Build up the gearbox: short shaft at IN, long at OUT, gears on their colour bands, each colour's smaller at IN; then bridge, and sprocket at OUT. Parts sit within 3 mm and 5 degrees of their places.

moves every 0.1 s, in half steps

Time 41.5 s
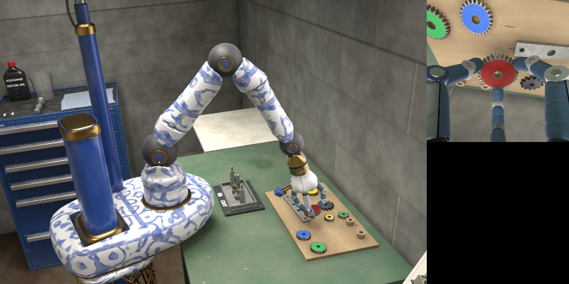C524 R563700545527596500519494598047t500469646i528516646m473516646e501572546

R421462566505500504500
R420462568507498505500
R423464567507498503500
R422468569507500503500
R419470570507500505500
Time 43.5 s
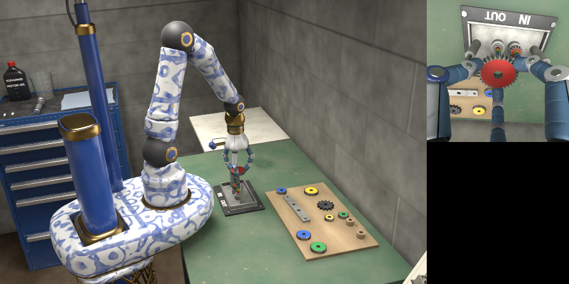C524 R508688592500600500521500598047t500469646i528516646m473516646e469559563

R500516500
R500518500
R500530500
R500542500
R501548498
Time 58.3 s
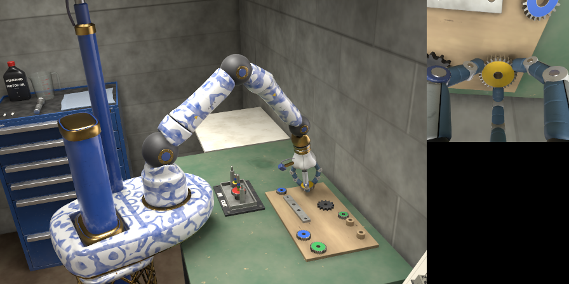C524 R570708595517598508518489598043t500471646i526515646m474516646e508585571

R408442494509500482500
R404448493505500493500
R403452495502500501500
R403454495502500505500
R403458495502500505500
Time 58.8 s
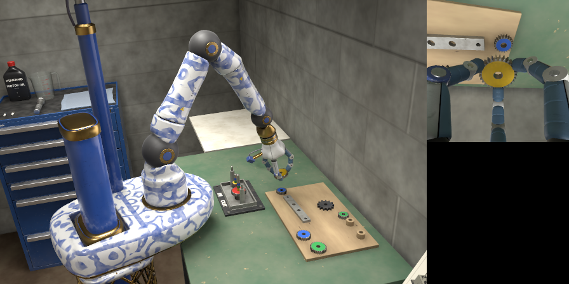C524 R545693594526596514517482597043t500471646i526515646m474516646e486566565

R402460494502500505500
R399464495502500507500
R398468497498500510500
R406478498493500519500
R417488498485500527500
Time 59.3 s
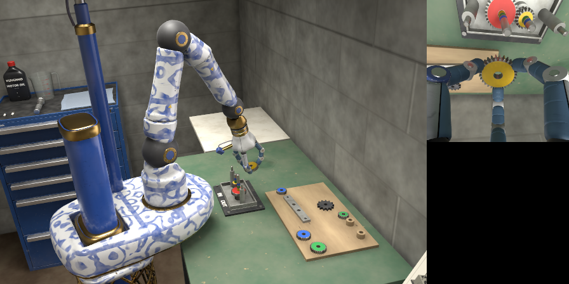C524 R517684593519597513518483597043t500471646i526515646m474516646e466557557

R442504499480500531500
R467516502480500531500
R484516502486500520500
R496510500
Rm517488492
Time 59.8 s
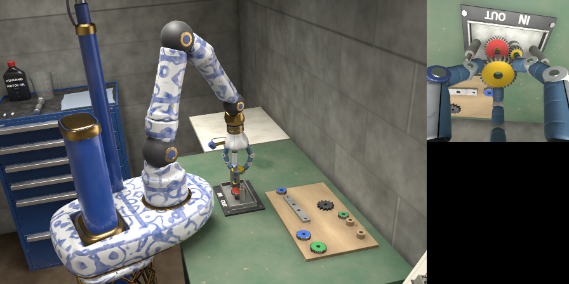C524 R508687592500600500520500598043t500471646i526515646m474516646e469559562

hold
hold
R500506500
R501514498
R501518498
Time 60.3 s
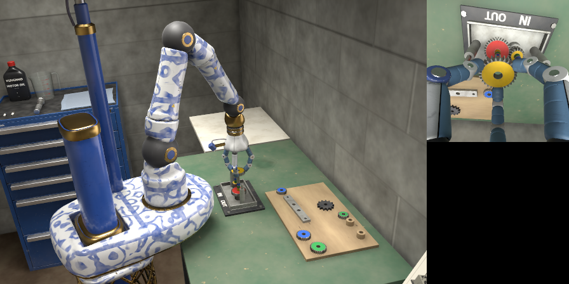C524 R508688592500600500520500598043t500471646i525515646m474515646e470559563

R500520500
R500536500
R501554498
R501560498
R500558500
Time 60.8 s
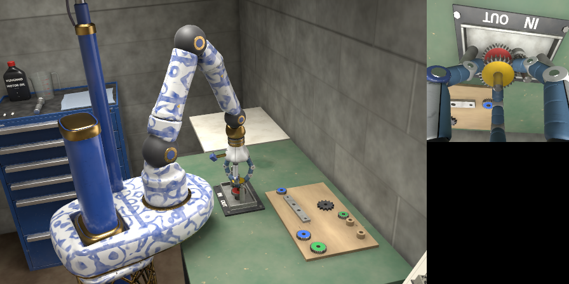C524 R508698592500600500520500598043t500471646i525515646m474515646e479564570

R500542500
R500522500t500511497i487491495m514491495
Rt500504499i495497499m505497499
Rt500499500i500501500m499500500
R501498498i501501500m499501500
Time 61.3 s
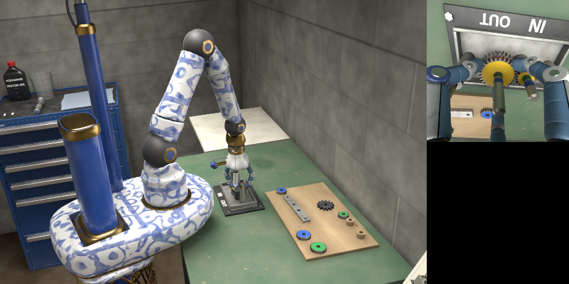C524 R508706592500600500520500598046t500470646i526516646m473516646e483568574

Rt500498500i501501500m499501500
Rt500498500i501501500m498501500
Rt500498500i502501500
R500494500t500502500i501500500m502499500
R500468500i497498499
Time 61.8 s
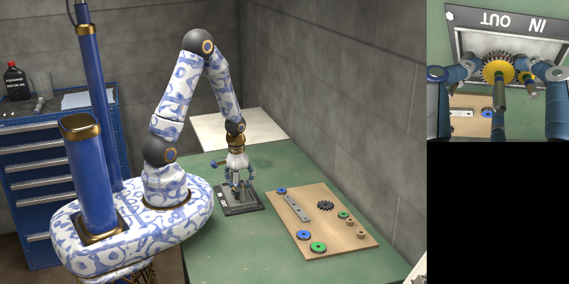C524 R508705592500600500520500598049t500468646i529517647m472517646e483567573

R500440500501502498500t500507498i490494497m509495497
R501414496508508490500t500501500i497498500m502498500
R509406493515512482500t500505499i496497499m505497499
R543428478514516480500t500498502i503501502m498501502
R578464464510518480500t500498501
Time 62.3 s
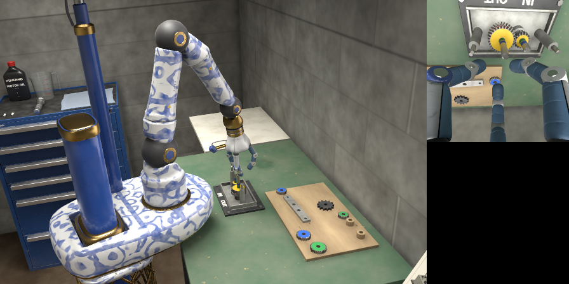C524 R515685589513599509529487595039t500472646i524514646m476514646e466557558

R600492457509518482500
R601508455507518481500
R599516455503518486500
R601522455501518492500
R603526456500516494500
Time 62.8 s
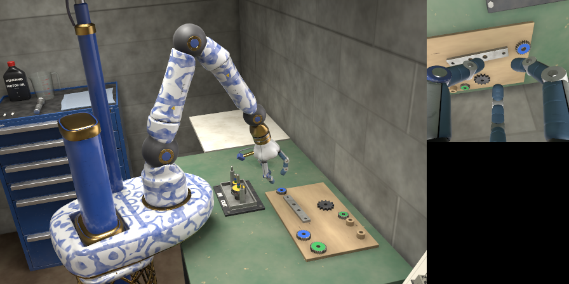C524 R542688577526596510542479588043t500470647i525515647m475515647e478561557

R598528457500516496500
R598530457500518496500
R598532458500518494500e571542506
R598534458500518494500
R598536458501516498500
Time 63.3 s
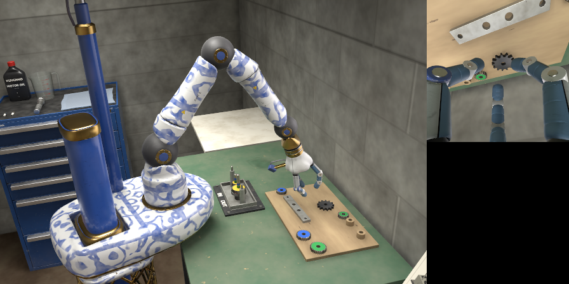C524 R566695567530595506554478581043t500470647i525515647m475515647e497571557

R597540460500516506500
R596540462499518515500
R589540464498518523500
R579538468498516527500
R560536478499516530500
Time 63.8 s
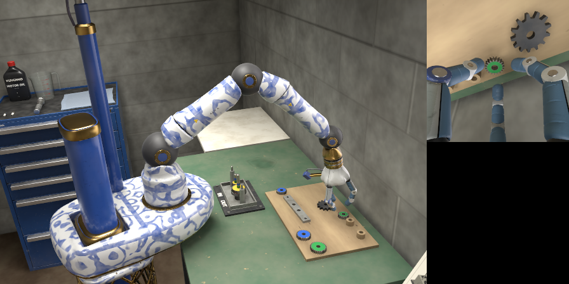C524 R592707555511599501570492571043t500470647i525515647m475515647e518592558

R539530487499516530500
R518516492500510517500
R505504498500502504500
hold
hold
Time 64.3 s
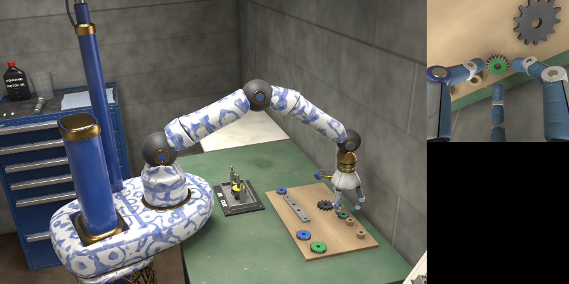C524 R595710554500600500575500567043t500470647i525515647m475515647e525605557

R499510502498506499500
R499518502498510499500
R500524500500508500500
R501522498t500503500i497498500m503498500
R500518500t500505500i495497500m505497500
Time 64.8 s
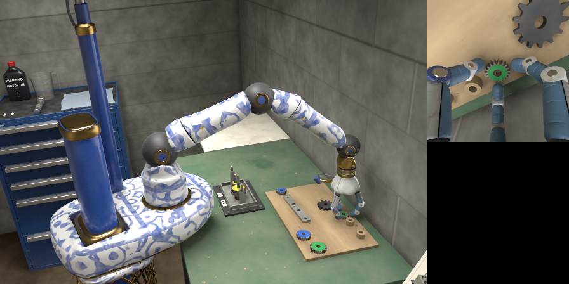C524 R595715554500600500578500562040t500472647i524514647m476514647e526608558

R499510502t500505500i495497500
R500504500t500505500i495497500m505497500
Rt500505500i495497500m505497500
Rt500505500i495497500m505497500
Rt500501499i498499499m502499499
Rt500507497i491495496m509495496
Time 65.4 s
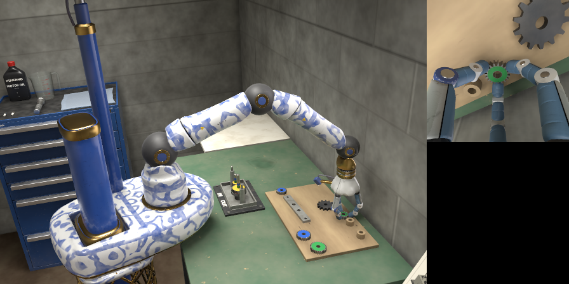C524 R595716554500600500578500562029t500477647i519511647m480512648e527608558

Rt500512494i484491491m516491491
Rt500516493i480489489m520488489
hold
Ri482490490
hold
R499498502501498496500
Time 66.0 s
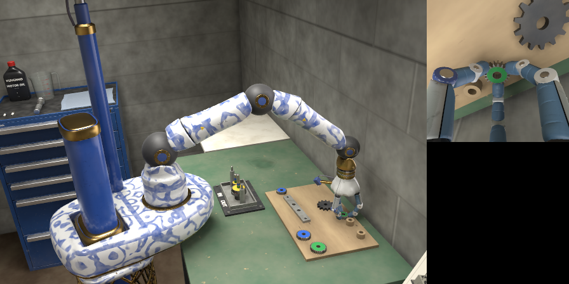C524 R595716554500600500578500562026t500478646i517510646m482511646e527608558

R489476506502494484500
R471452514503490471500
R443438525502488467500
R422438534501486468500
R412444543501486475500
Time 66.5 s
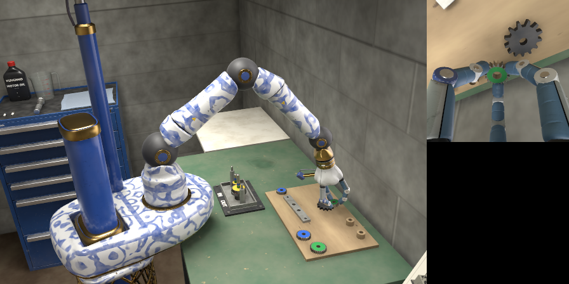C524 R587706559521598503571483568026t500478646i517510646m482511646e512585558

R410448545501488481500
R412452545502488490500
R411456547501486498500
R409458546501486503500
R408460548501486503500
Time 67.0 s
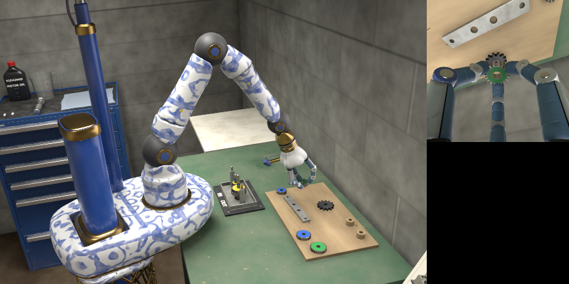C524 R561691573533594508558473577026t500478646i517510646m482511646e491567559

R408462548501486503500
R408466550503486503500m518487489
R408470550502486505500
R406472549501484509500
R407478552497486514500
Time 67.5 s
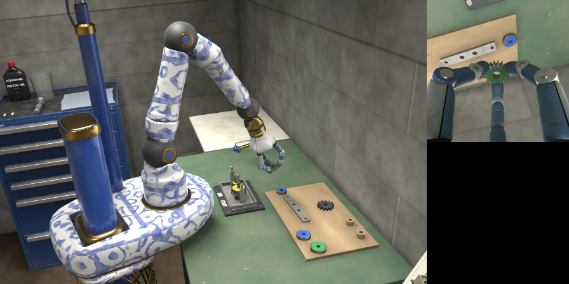C524 R536681586530594514547473584026t500478646i517510646m481510646e470558558

R404484553495486519500
R404496553492486521500
R407510552492486521500
R423532543491486518500
R442548533490486515500
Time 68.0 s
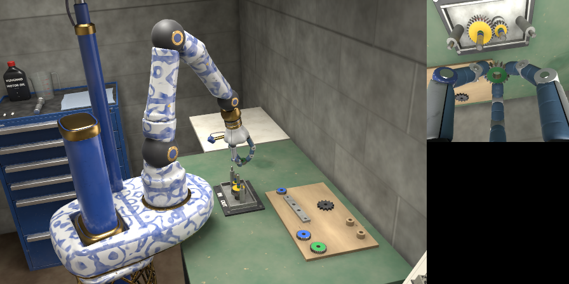C524 R511683600513599510539485591026t500478646i517510646m481510646e464557560

R468552522485486518500e533524564
R487544512481486521500
R496528505488492515500
R500512500
R501502498
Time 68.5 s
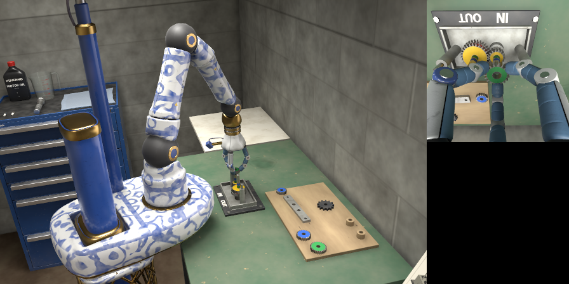C524 R506692603500600500532500595026t500478646i517510646m481510646e471562572

Ri483489491m519488490
hold
hold
R500504500
R501512498
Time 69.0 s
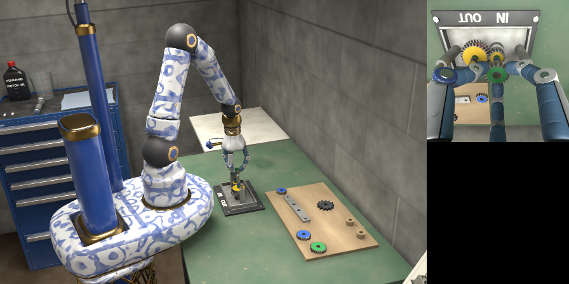C524 R506692603500600500532500595026t500478646i517509646m481511646e471562572

R501516498
R500518500
R500532500
R500544500
R500538500
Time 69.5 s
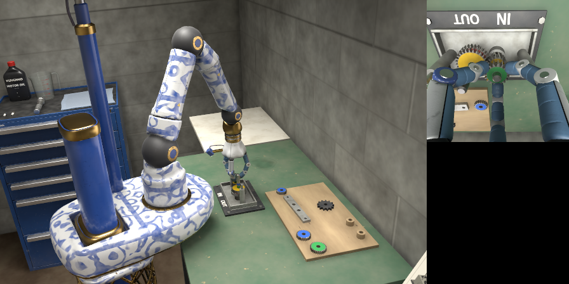C524 R506701602500600500532500595026t500478646i517509646m481511646e476566577

R500522500t500512495i487492493m514491493
Rt500504498i496497498m505497498
R500498500t500499500i501500500m499500500
Rt500499500i501501500m499500500
Rt500499500i501501500m499501500
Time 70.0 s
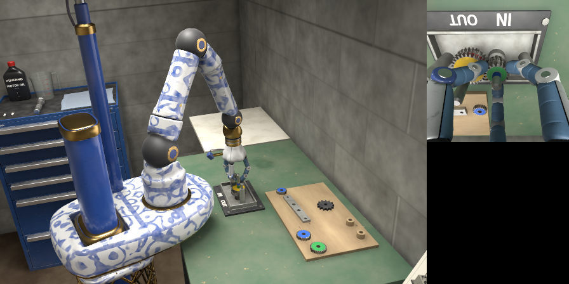C524 R506703602500600500532500595030t500476647i519510647m480512647e478567579

Rt500498500i501501500m498501500
Rt500497500i502501500m497501500
hold
R501494498t500499500i503502500m499501500
R499470497i503502500
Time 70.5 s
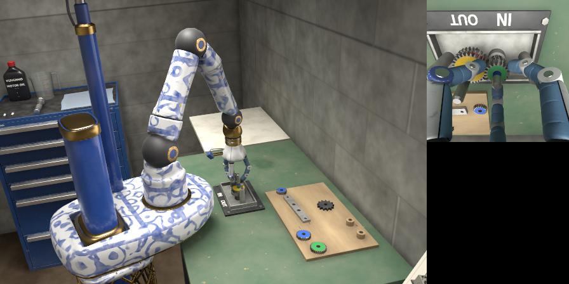C524 R506703602500600500532500595036t500473647i521512647m477513647e477567579

R499440497501500498500
R504420489508498490500
R515414473515498484500t500498500i502501500m498501500
R532438444510498485500t500497500i503502500m497502500
R549468423502498490500t500498500i502501500m498501500
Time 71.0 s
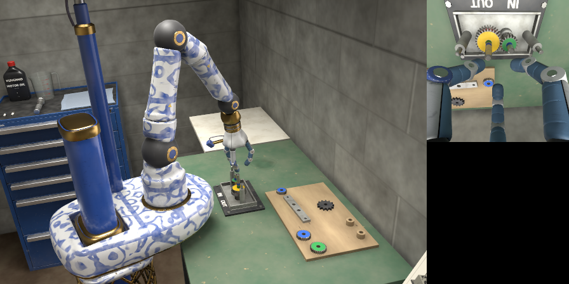C524 R511684594510599508529489595042t500471647i525514647m475514647e465557560

R559492414498498493500t500496500i504502500m496502500
R563502409497498492500t500498500i502501500m498501500
R559510407496498488500t500495500i505503500m495503500
R559514409498498484500t500498500i502501500m498501500
R559518409495498485500t500496500i504502500m496502500
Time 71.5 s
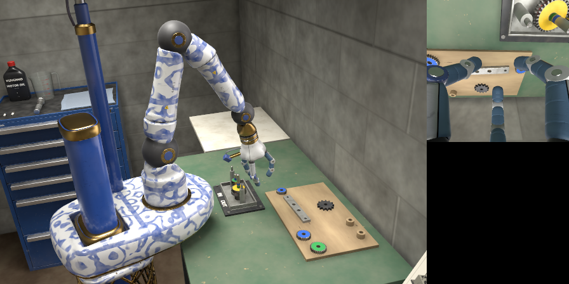C524 R527685570520598507526487596051t500466647i529517647m471517647e468557554

R559520409492498488500t500497500
R561524410492500493500
R561524410491500495500
R561528410491498496500
R560530412490498498500
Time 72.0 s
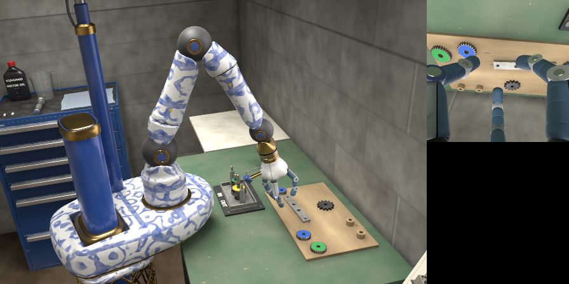C524 R543691545524597501524493597057t500464647i532518647m468518647e482561548

R557532413491500501500
R557534413493500502500
R557536415493498502500
R556540417495498502500e562544466
R550542425498498512500e565552471
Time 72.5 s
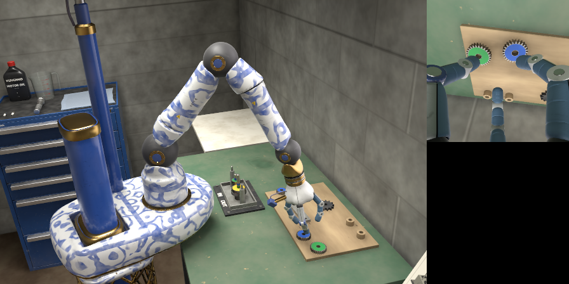C524 R558701522521598497523498597057t500464647i532518647m468518647e499571538

R545544438501498520500e566558474
R534542455504498527500
R521536474506498530500
R508520490504498519500
hold
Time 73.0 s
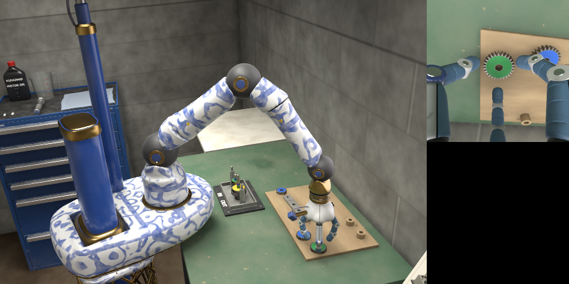C524 R564710513500600500521500598057t500464647i532518647m468518647e514585534

hold
R500500500
R502502501500498500500
R502504501500488500500
R501508503498476499500
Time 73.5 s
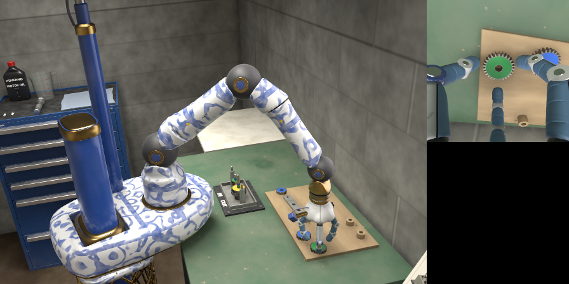C524 R564711513500600500515500599057t500464647i532518647m468518647e514586533

R503510503498470499500
R503512503500472500500
R501516503500482500500
R499522502t500503500i497499500m503498500
R500518500t500505500i495498500m505497500
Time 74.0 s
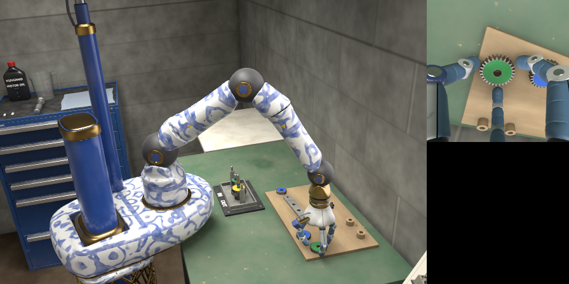C524 R564715514500600500498500600054t500465647i531517647m470517647e516588531

R500510500t500505500i495497500m505497500
R500504500t500505500i495497500m505497500
Rt500505500i495497500m505497500
Rt500501500m505497500
Rt500499500i495498500m501499500
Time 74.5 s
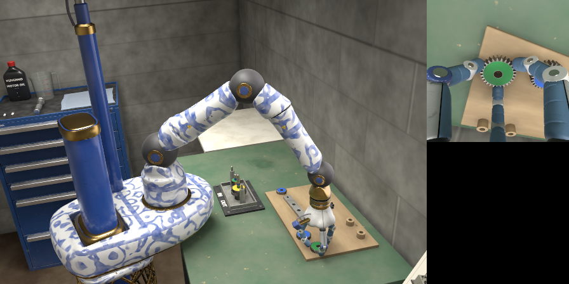C524 R565715514500600500498500600044t500470647i527515647m475515647e516589531

Rt500504499i496498499m505497498
Rt500511497i489494496m512493495
Rt500516494i482490492m520489491
Rt500516494i480489491m521488490
hold
R498504499
R497500501499502497500
R489480511497504486500i481489492m520489491
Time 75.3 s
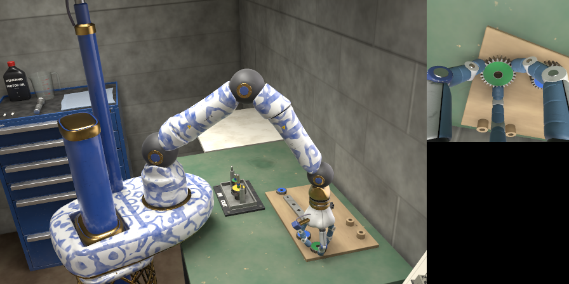C524 R564716514501600500499500600040t500472646i525514646m476514646e516589531

R477456526495504474500
R460442549496504473500
R447444570499506480500
R444452579502506490500
R443456581504504495500
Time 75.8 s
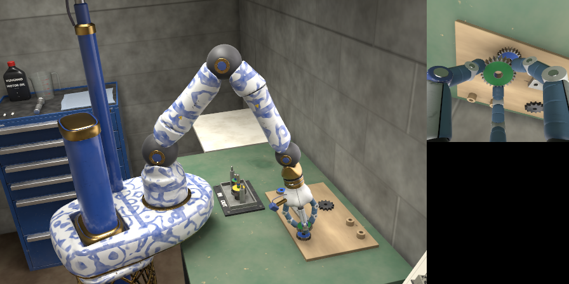C524 R554703529520598497504503600040t500472646i525514646m477514646e500571540

R440458584505504498500
R438462583506504500500
R440464584508504501500
R439464586508504501500
R439466586510504502500
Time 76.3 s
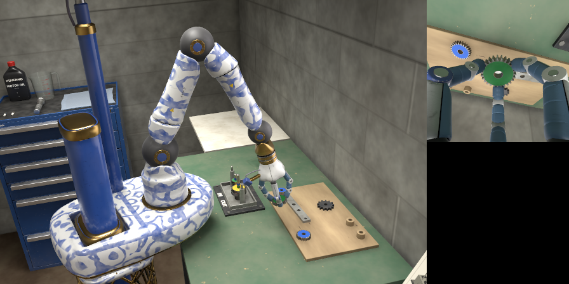C524 R538692551522597501507497600040t500472646i525514646m477514646e481561550

R439468586509504504500
R439470586506504511500i480490491
R440472588504504517500
R439476590501504520500
R438480588499504519500
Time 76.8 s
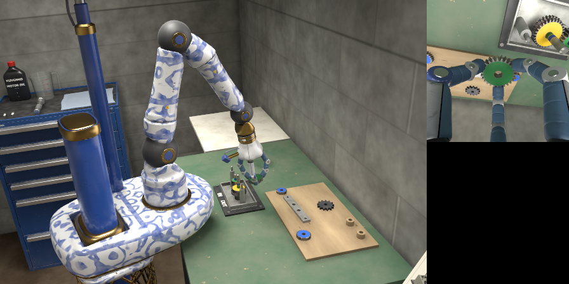C524 R521685575513599504512494599040t500472646i525515646m477514646e467557555

R442488583501506515500
R448498572499506513500
R465510553495504513500e507508537
R480520535492504514500
R492516516
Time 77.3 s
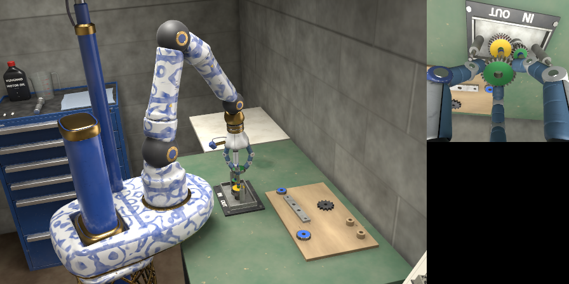C524 R509685591503600501517499599040t500472646i525515646m477514646e467558563

R499508504
hold
hold
hold
hold
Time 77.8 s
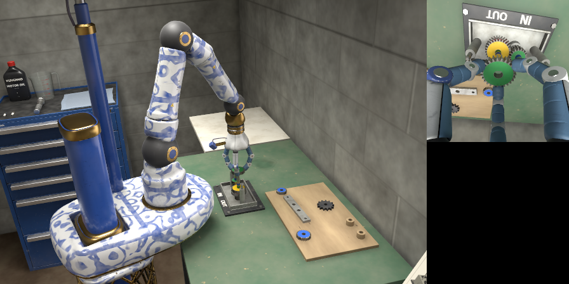C524 R509687592500600500518500598040t500472646i525515646m477514646e468559564

R498506499
R498514499
R500518500
R500518500
R499530497
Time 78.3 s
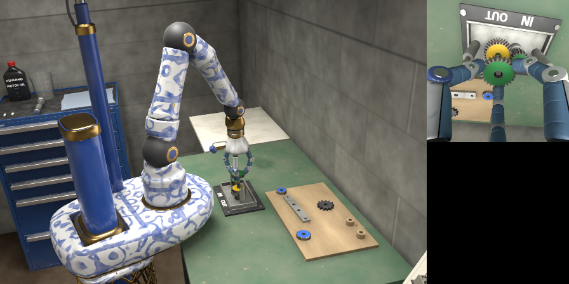C524 R508691592500600500518500598040t500472646i525515646m477514646e470560566

R501544498
R500548500
R500546500
R498534499
R500522500t500512496i485492494m515492494
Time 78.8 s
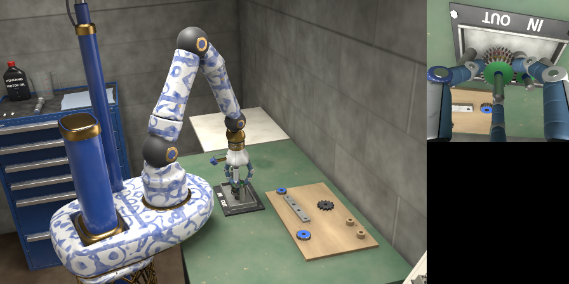C524 R508703592500600500518500598040t500472646i525515646m477514646e479566574

Rt500504499i495497499m505497499
R501498498t500499500i501500500m499500500
Rt500499500i501501500m499500500
Rt500498500i501501500m499501500
Rt500498500i501501500m499501500
Rt500496500i503502500m497502500
hold
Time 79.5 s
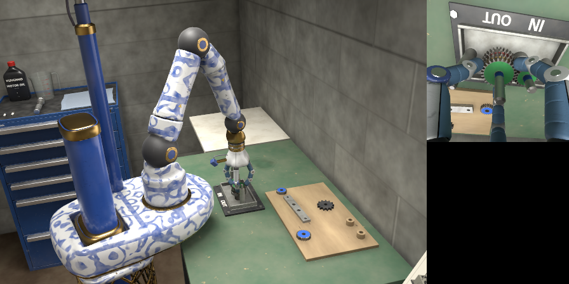C524 R508703592500600500518500598047t500469647i528517647m474516647e480566574

Ri501500500m497501500
R500494500t500501500i498498500m500499500
R500472500t500504499i495497499m506496498
R502448501501502498500t500502500i498499500m501499500
R508434501508508490500
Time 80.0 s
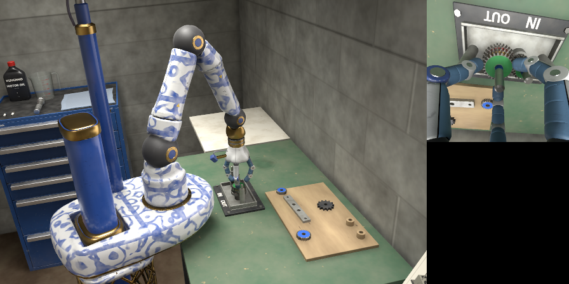C524 R509699592500600500518500598045t500469646i527516646m475515646e475563570

R523438502516514480500m498501500
R554470506519516479500m499500500
R580510509515518482500
R591532514509518488500
R589538513504518495500
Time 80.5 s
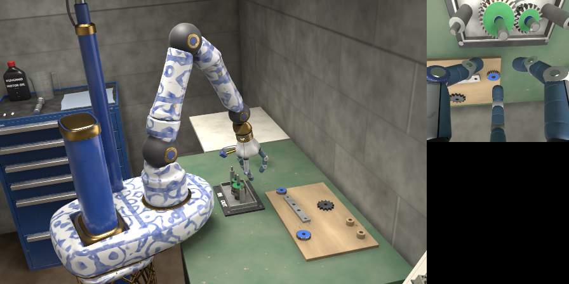C524 R525693594517598511531484594047t500469647i527516647m473516647e476562566

R587542514503518499500
R585546513501518503500
R575548512496518509500
R564546512494516517500
R547540512489516524500e548562548
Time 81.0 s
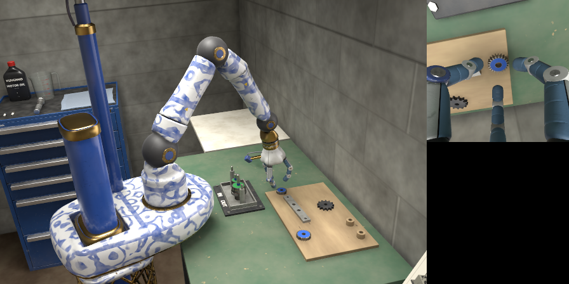C524 R544704597513599508546487588047t500469647i527516647m473516647e495576576

R528534506488516525500e536556546
R511518504492510514500e520534527
hold
R501500498
R500500500500500500500
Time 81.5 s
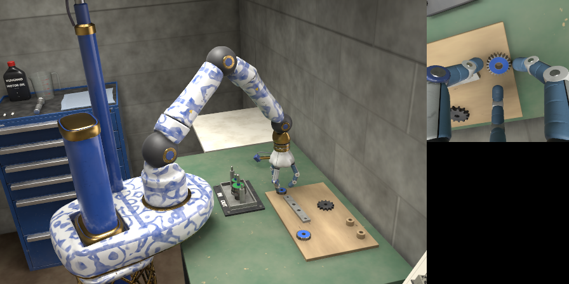C524 R549710598500600500555500583047t500469647i527516647m473516647e500584582

hold
hold
R497508501
R499518504
R499524502
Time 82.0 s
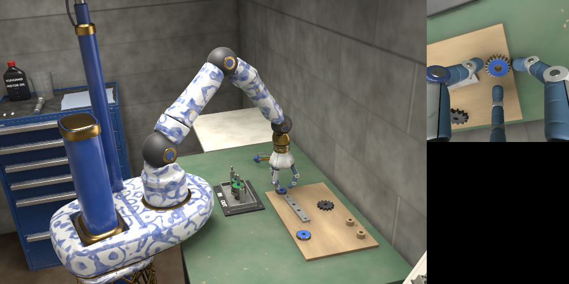C524 R549712599499600500555500583047t500469647i527516647m473516647e501585583

R500524500t500503500i497498500m503499500
R500518500t500505500i496497500m505497500
R500510500t500505500i496497500
R500504500t500505500i495497500m505497500
Rt500505500i495498500m505497500
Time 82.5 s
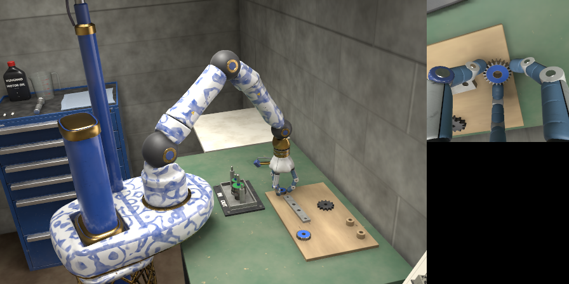C524 R549715599500600500555500583036t500474647i523513647m477513647e503587584

Rt500505500i495498500m505497500
Rt500501499i498499499m501499499
Rt500506497i492495496m508495496
R498504499t500512495i485491492m516491492
Rt500516493i481489490m520489490
